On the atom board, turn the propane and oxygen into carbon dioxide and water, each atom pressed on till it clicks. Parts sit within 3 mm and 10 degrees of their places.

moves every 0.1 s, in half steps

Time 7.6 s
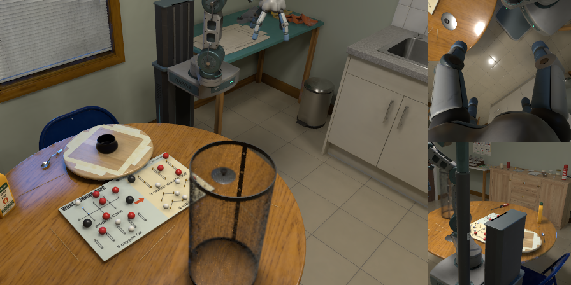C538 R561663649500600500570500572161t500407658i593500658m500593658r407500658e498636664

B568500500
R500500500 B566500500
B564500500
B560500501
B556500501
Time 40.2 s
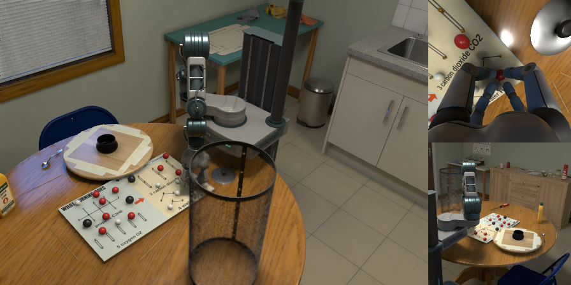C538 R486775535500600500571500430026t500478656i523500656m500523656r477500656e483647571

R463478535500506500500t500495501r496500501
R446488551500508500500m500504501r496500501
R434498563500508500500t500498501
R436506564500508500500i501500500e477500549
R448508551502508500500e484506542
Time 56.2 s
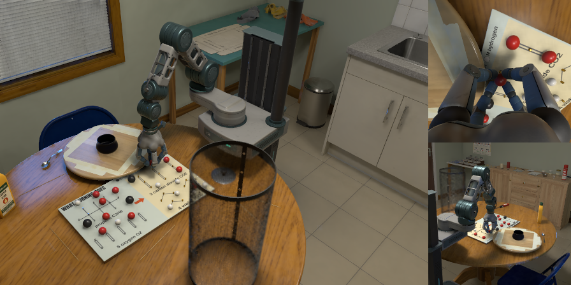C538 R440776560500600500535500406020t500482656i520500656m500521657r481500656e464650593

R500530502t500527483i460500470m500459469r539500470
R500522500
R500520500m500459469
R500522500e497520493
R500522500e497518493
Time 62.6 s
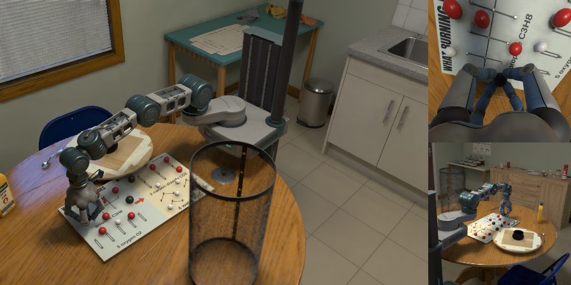C538 R393774480500600500526500404024t500479656i521500657m500522657r479500657e439695533

R531482539e503446549
R546492561500504500500e511434566
R562492577500504498500
R569492586500504498500
R571494587500504498500
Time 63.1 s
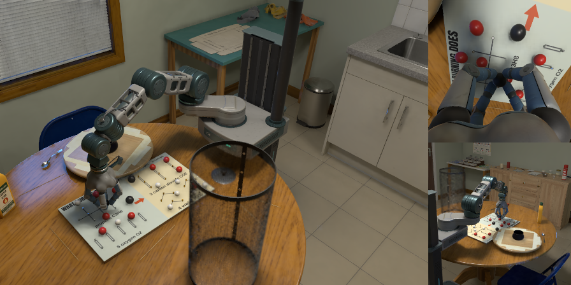C538 R408772498499600500523500403024t500479656i521500657m500522657r479500657e444677550

R570496589500504498500
R570498589500504498500
R570498589502506498500e539454568
R571498587502506498500
R569500586500504498500
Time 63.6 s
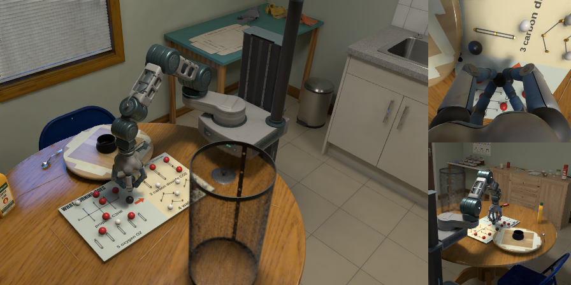C538 R427771522499600499518500402024t500479656i521500657m500522657r479500657e454662569

R569502586500504498500
R568502588502506498500
R568502588
R568504588502504498500e542472558
R568506588500506498500
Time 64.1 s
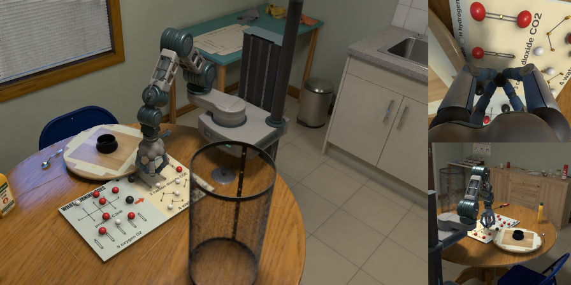C538 R445772545499600500513500401024t500479656i521500657m500522657r479500657e465652585

R568506588500506498500
R567506586
R560506577502504498500t500518491i472499484r529499483
R546504559i472499484r529499483
R527502536i472499484r529499483
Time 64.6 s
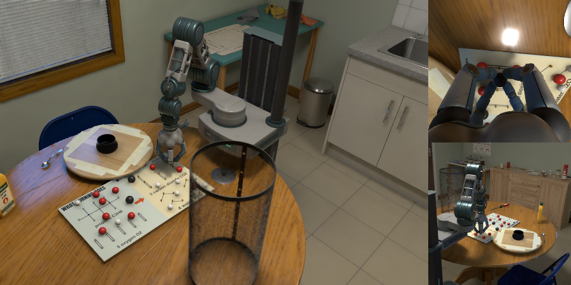C538 R460774565500600500510500400024t500479656i521500657m500522657r479500657e475646596

Ri472499484r529499483
R502500502500502500500i472499484r529499483
Ri472498484r529498483
Ri472498484r529498483
R500508500t500527483i459499470m500460471r542499470
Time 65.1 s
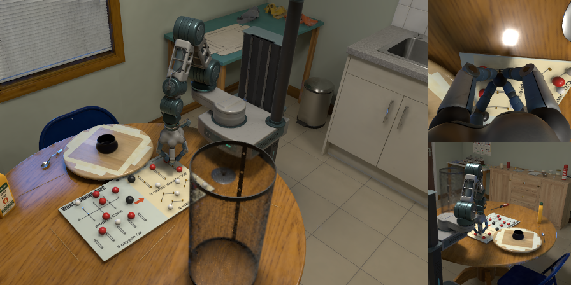C538 R461774565500600500509500400024t500479656i521500657m500522657r479500657e476645597

R500522500t500535474i449499454m500450455r551499454
R500530500t500536473i449499453m500450454r552499452
R500526500i448499451m500449452r552499451
R500520500i448499451r552499450
R500520500t500536473i448499451r552499450e497516490
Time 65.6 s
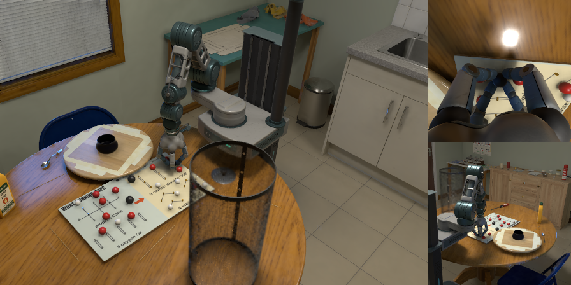C538 R461781566500600500509500400023t500480656i521500657m500522657r479500657e473649592

R500522498i448499451r552499451
R500524498r552500450
R500528498
hold
R498520498
R498508498
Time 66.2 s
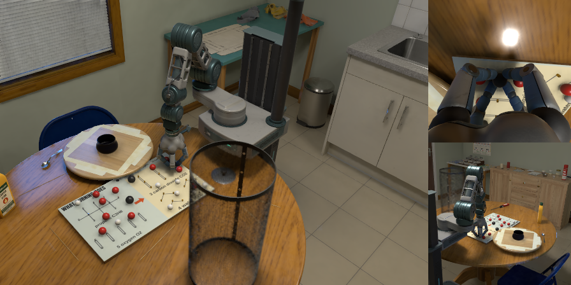C538 R461781566499600499509499400023t500480655i521500656m500522656r479500656e473650592

R498500498
R498498498
R498496498
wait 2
Rt500520489i468500480m500469481r532500480
Rt500500501i501500500m500500501r501500500
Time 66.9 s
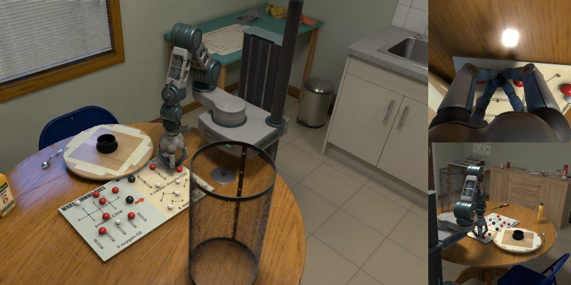C538 R461781566500600500509500400024t500480656i521500657m500522657r479500657e473650592

Rt500498500i502500500m500502500r498500500
Rt500496500i504500500m500504500r496500500
Rt500498499
hold
Rm500500499
Rt500500499
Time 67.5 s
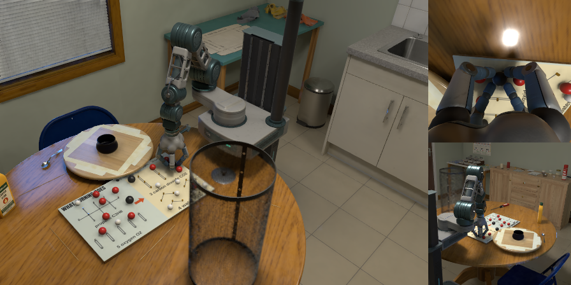C538 R461781565500600500509500400032t500475656i526500657m500526657r475500657e474650592

R502494500
R502482500
R503472496r499500499
R501466490500498500500t500498501i502500500m500502501r498500500
R506468473500496500500t500499501i495500498m500497499r505500498
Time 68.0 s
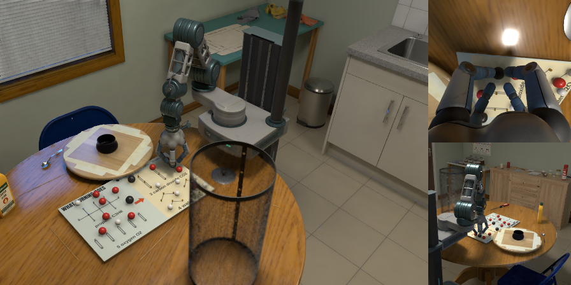C538 R462775564500600500510500400032t500475656i526500657m500526656r474500657e475646596

R515476450500496500500t500512495i476500488m500478489r525500488
R523488426502494500500t500501500i494500498m500495498r505500498
R527498407502490500500t500515493i476500487m500476487r523500487
R527506409500490498500t500494505i513500507m500511507r487500507e502524442
R523510426498494498500t500505499i494500498m500494498r507500498
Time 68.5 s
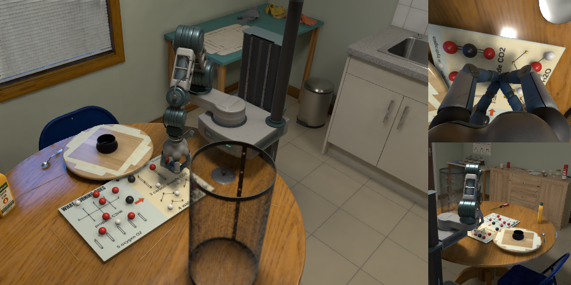C538 R467773545500600501516501401008t500485652i510500651m500512651r490500650e477648585

R514508456498496500500t500491505i515500507m500513507r486500507
R505504480r490500504
Rt500493503
hold
hold
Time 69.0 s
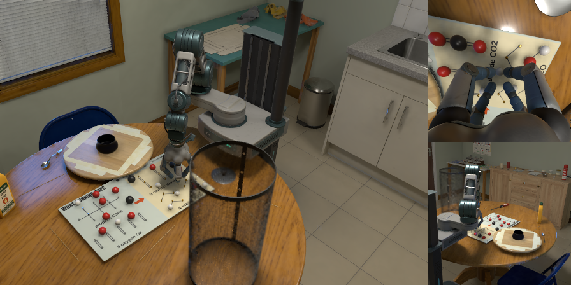C538 R469774539500600500518500402030t500475657i524500657m500524658r476500657e477650581

R500518500m500501500
R500534500
R500538500
R500530500t500505500i495500500m500495500r504500500
R500518500
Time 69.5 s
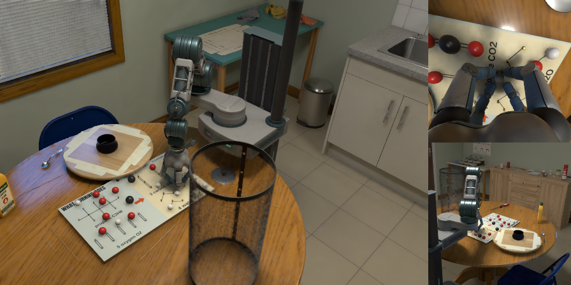C538 R469781539500600500518500402027t500477658i523500658m500523658r477500657e476654576

R500508500t500505500i495500500m500495500r505500500
R500504500t500505500i495500500m500495500r505500500
Rt500505500i495500500m500495500r505500500
Rt500502499i497500499m500497499r502500499
R500500498t500506496i491500495m500491495r508500495
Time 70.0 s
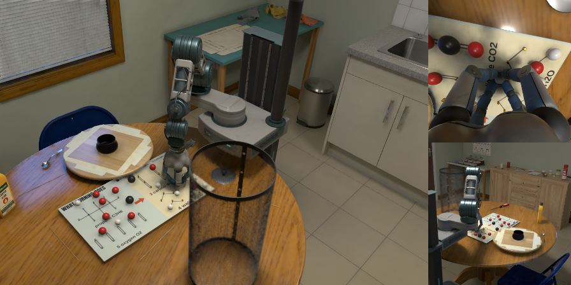C538 R469782539500600500518500402019t500481658i519500658m500519658r481500658e476655576

R500488498t500510494i484500491m500484491r515500491
R500470500t500511494i483500490m500482490r517500491
R506460503500496500500m500483491
R513462506500490500500m500484491
R523474509500484500500
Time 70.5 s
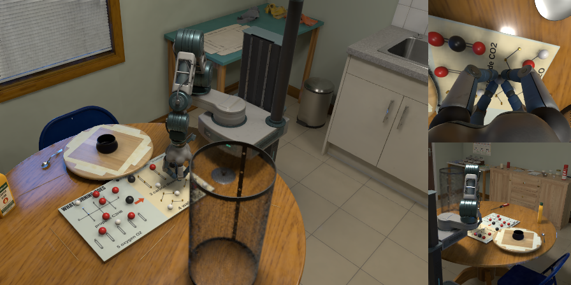C538 R471774540500600499523499403016t500483656i517500657m500517657r483500656e477650581

R531486510500480500500
R538494514502474500500
R544498516502468500500
R548502519500466500500
R548506517500468500500
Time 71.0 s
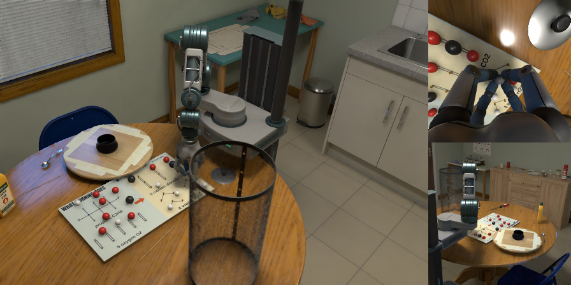C538 R482773544499600499548500412016t500483656i517500656m500517657r483500656e483647583

R538506514500474498500
R527506510500480498500
R513502506
hold
R500500500
hold
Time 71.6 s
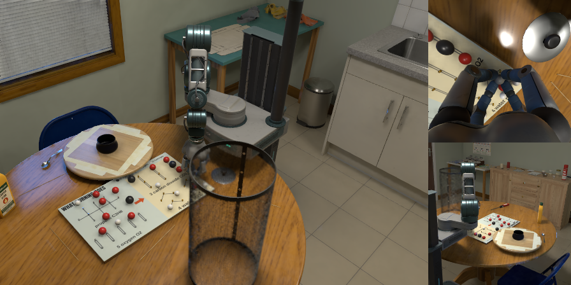C538 R487774546500600500558500418016t500483656i517500656m500517657r483500656e485647583

hold
hold
R500518500t500519489i470500481m500470480r529500481e497506477
R502536500t500531478i455500461m500455460r545500461e498514457
R500536498t500536472i450500450m500450450r550500451
R500524498
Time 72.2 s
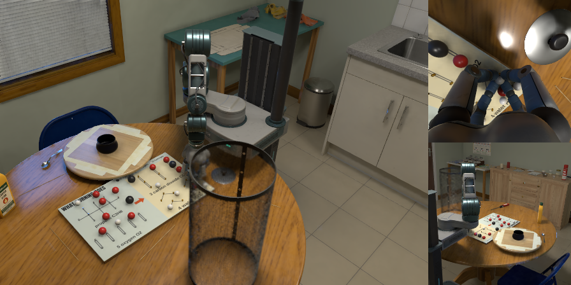C538 R487779545500600500558500418014t500484655i516500656m500516656r484500656e485649576

R500520500
R500522500
R498524498t500534474
R498526498t500535472
R498528498
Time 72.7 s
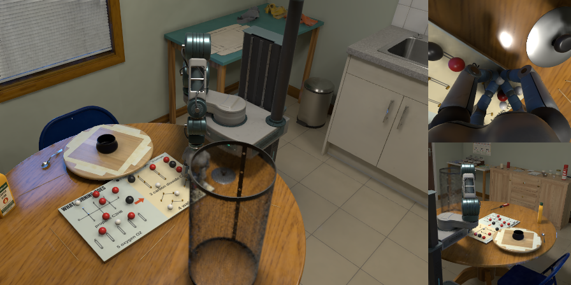C538 R487782546501600499557499418013t500484655i516500656m500516656r484500656e485651574

R498524498
R498514498
R498504498
R498500498
hold
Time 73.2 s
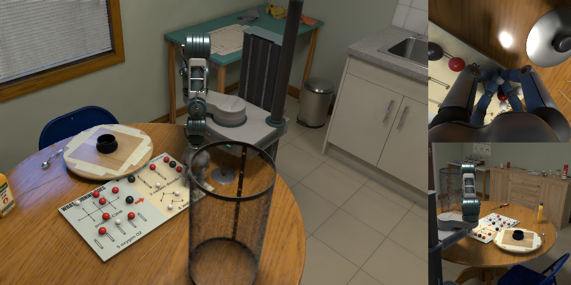C538 R487782546501600500558499418013t500484655i516500656m500516656r484500656e485651574

hold
Rt500528481i459500466m500459466r541500466
Rt500510495i484500491m500484491r516500491
Rt500499500i501500500m500501500r499500500
Rt500497500i503500500m500503500r497500500
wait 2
R500498498
R500484500
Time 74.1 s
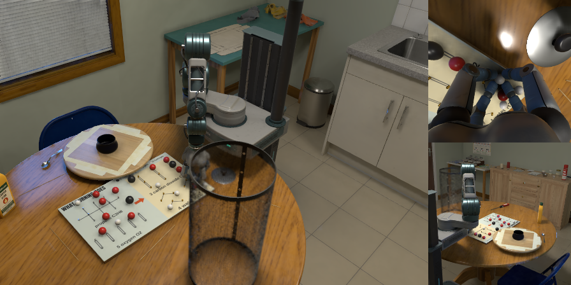C538 R487782545500600500558500418020t500480656i520500656m500519656r481500656e485650574

R500468500i499500500
R497460495500502500500t500501500i500500499m500501500r499500500
R490462486502504500500t500499501i502500501m500503501r498500501
R482472473502510500500t500497501i503500501r497500501
R471484462500516500500t500497501m500503501r497500501
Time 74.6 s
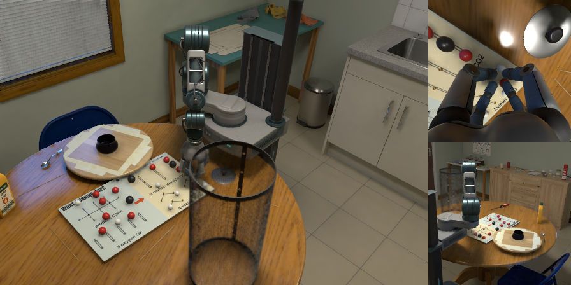C538 R485773543500600500554500416023t500480656i521500656m500521657r479500656e483646579

R463492448500522500500t500497501i502500501
R456496439500526500500r498500501
R451502434500528502500
R452508437500528502500i501500500e479528465
R463510448500522500500
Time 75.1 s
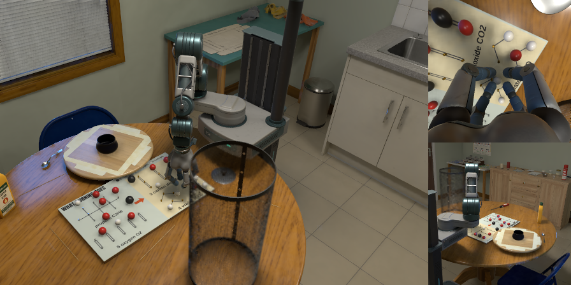C538 R473773527500600500533500406027t500477657i523500657m500523657r477500657e477651571

R474508466498516500500
R486504482
hold
hold
R500500500
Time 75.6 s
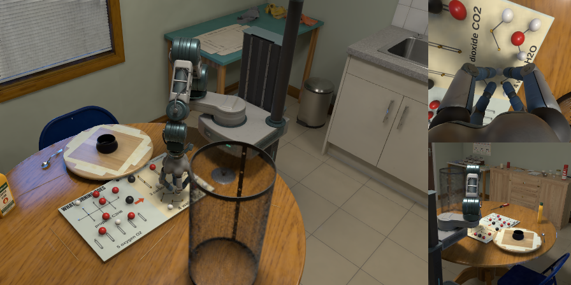C538 R469774522500600500527500404027t500477657i523500657m500523657r477500657e475653568

R500502500
R500518500
R500534500
R500536498
R500530500t500504500i496500500m500496500r505500500
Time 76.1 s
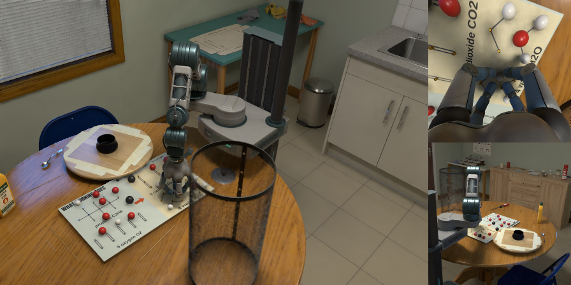C538 R469779522500600500527500404027t500477657i523500657m500523657r477500657e475656565

R500518502
R500510500t500504500i496500500r505500500
Rt500504500i495500500m500496500r505500500
Rt500504500m500496500
Rt500502499i496500498m500496498r505500498
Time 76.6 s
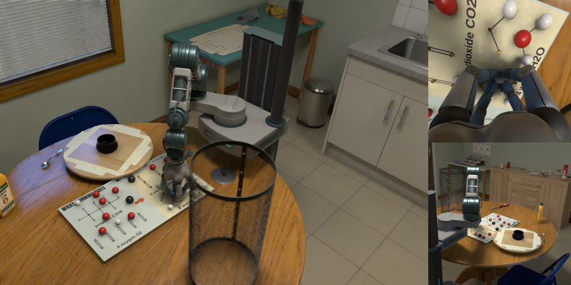C538 R469782522500600500527500404018t500482658i520500658m500519658r481500658e474657563

R502502500t500506496i489500494m500489494r512500493
R502488500t500510493i483500490m500483490r518500489
R502470500i483500491r517500490
R505460495t500510495r516500491
R510462487500496500500t500509496
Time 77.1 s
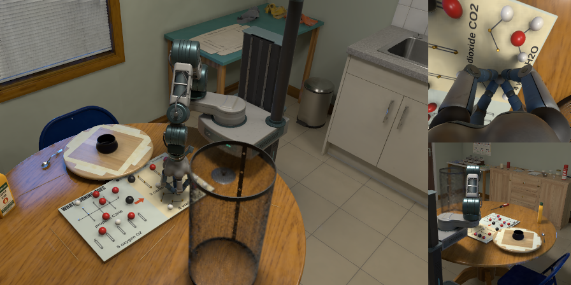C538 R470776521500600499527499404016t500483656i518500657m500517656r483500656e475654566

R525478467502490500500
R535494454502486500500
R527500465500488500500
R510500487
hold
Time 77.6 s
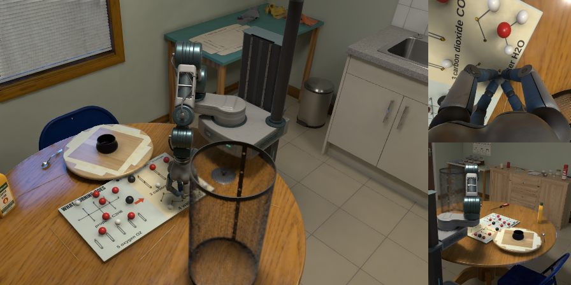C538 R476774514500600500535500406016t500482656i518500657m500517656r483500656e478654562

hold
hold
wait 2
R500502500
hold
hold
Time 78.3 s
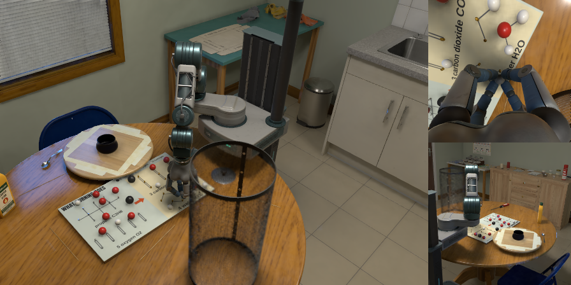C538 R475774514500600500535500406016t500482656i518500657m500517656r483500656e477654562

hold
R500516500t500519490i470500481m500471481r530500481
R500532500t500530479i455500461m500456462r545500462
R500534500t500535473i450500450m500451451r550500450
R500524500m500451451
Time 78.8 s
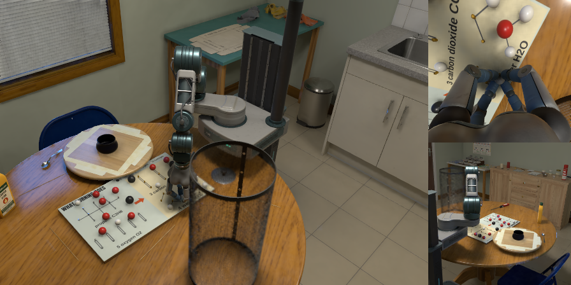C538 R475780514500600500535500406013t500484655i517500656m500516656r484500656e477657559

R500520502e501514496
R500522500
R498524500
R498526500
R498526500
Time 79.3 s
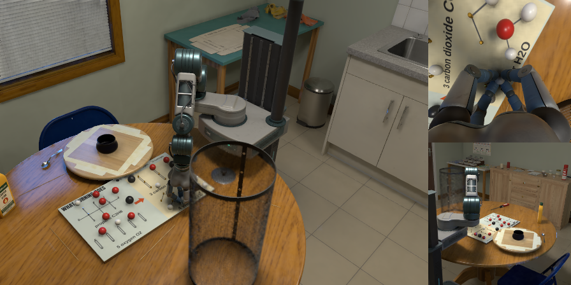C538 R476782515500600499535499406013t500484655i517500656m500516656r484500656e477659558

R498524500
R498514500
R498502500
R498500500
R498500500
hold
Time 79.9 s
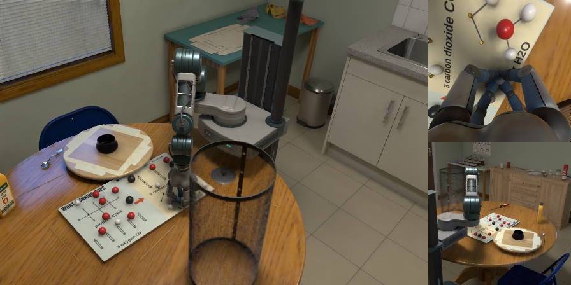C538 R476782514500600500535500406013t500484655i517500656m500516656r484500656e477659558

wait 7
Rt500530478i455500460m500456460r545500459
Rt500514493i478500487m500478487r522500487
Rt500499500i501500500m500501500r499500500
Rt500497500i503500500m500503500r497500500
hold
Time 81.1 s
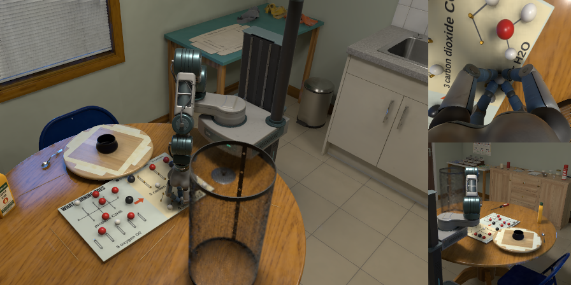C538 R475782514500600500535500406019t500481656i520500656m500519656r481500657e477659558

hold
R500500500
R500488500
R500472500
R496462497m500501500r498500500
R489462494t500495502i505500501m500506501r493500501
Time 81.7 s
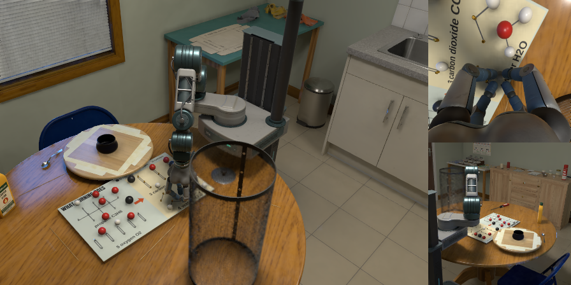C538 R475777514500600499535499406020t500481655i520500656m500520656r481500656e477656560

R472472482502496500500t500493502i507500501m500507501r492500501
R454486469500492500500t500493502
R435494457500490500500m500504501
R422494449500488500500e461526474
R415494444500488500500e458532472
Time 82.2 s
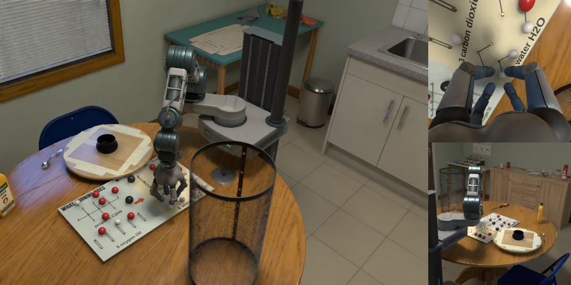C538 R461772505500600500542500409035t500473657i527500657m500527657r473500657e470658557

R413496443500488500500
R413498443500488502500
R413500443500488502500
R413500443498488502500
R413502443498486500500
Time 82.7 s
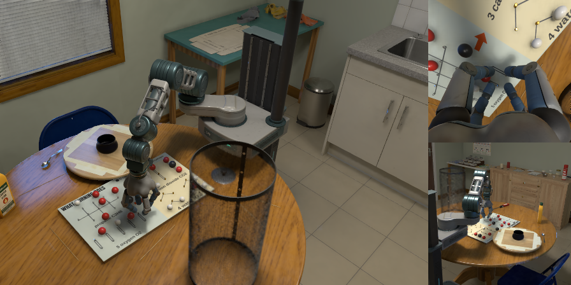C538 R438772490500600500552500414035t500473657i527500657m500527657r473500657e459667547

R415504444500486500500
R415504444500488502500
R415506444498488502500e464562455
R415506446498488502500e466572455
R428506453500490502500
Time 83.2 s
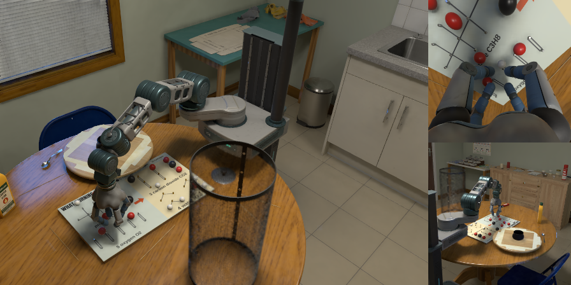C538 R415773476501600500562500422035t500473657i527500657m500527657r473500657e448683534

R448504464500492502500
R473502480
R489500492
hold
hold
